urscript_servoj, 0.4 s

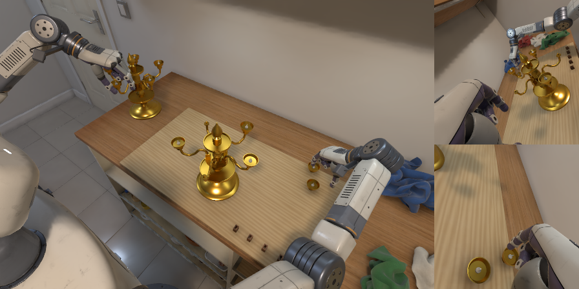R joints 66 25 -20 46 63 -90 -59, 709 -294 949, 0 0 -100, 50 87 0, 54, tips 15 -1 124, 15 93 126, 6 43 74, -10 40 66, -22 39 60. L joints 102 81 -72 105 131 -73 -33, 453 302 1194, 13 -27 -95, -43 85 -30, 33, tips 15 -14 125, 15 -80 126, 6 -44 74, -10 -40 65, -21 -39 60. Torso joints 673. Base. Camera 131 -288 1603, 54 40 -74, 59 -81 -1
servoj([1.1454, 0.4293, -0.3484, 0.7993, 1.0921, -1.5682, -1.0253]) # right
rq_move(111) # right
set_thumb([0.015, -0.001, 0.124]) # right
set_index([0.015, 0.093, 0.126]) # right
set_middle([0.006, 0.043, 0.074]) # right
set_ring([-0.010, 0.040, 0.066]) # right
set_little([-0.022, 0.039, 0.060]) # right
servoj([1.7863, 1.4211, -1.2581, 1.8379, 2.2861, -1.2675, -0.5765]) # left
rq_move(167) # left
set_thumb([0.015, -0.014, 0.125]) # left
set_index([0.015, -0.080, 0.126]) # left
set_middle([0.006, -0.044, 0.074]) # left
set_ring([-0.010, -0.040, 0.065]) # left
set_little([-0.021, -0.039, 0.060]) # left
set_torso([0.673])
set_base([0.000, 0.000, 0.0000])

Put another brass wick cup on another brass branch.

servoj([1.0225, 0.4510, -0.3309, 0.9487, 1.1007, -1.5524, -0.9749]) # right
rq_move(141) # right
set_thumb([0.015, 0.008, 0.124]) # right
set_index([0.015, 0.089, 0.126]) # right
set_middle([0.006, 0.043, 0.073]) # right
set_little([-0.021, 0.039, 0.060]) # right
servoj([1.7858, 1.4211, -1.2583, 1.8371, 2.2864, -1.2675, -0.5774]) # left
set_thumb([0.015, -0.013, 0.125]) # left
set_middle([0.006, -0.043, 0.073]) # left
set_little([-0.021, -0.039, 0.059]) # left
set_base([0.000, 0.000, -0.0001])
